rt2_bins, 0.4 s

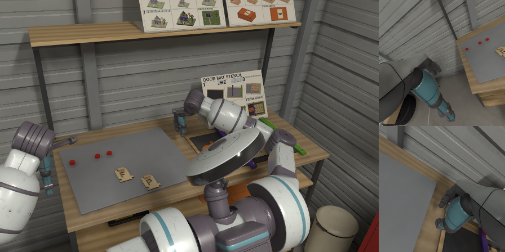R 859 -208 84, -5 0 -100, 100 -8 -5, 34, tips 21 31 153, 30 85 154, 5 85 155. L 455 476 303, 0 1 -100, -97 -26 0, 119, tips 21 14 152, 30 -130 154, 6 -130 154. Base. Camera -449 439 1021, 75 -40 -53, -44 -90 6

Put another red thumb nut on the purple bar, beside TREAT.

0 131 201 128 127 125 130 182 128 128 128 128 128 128 128 128 128 128 128 128 128 128 128 0 128 128 128 128 128 128 128 128 128 128 128 128
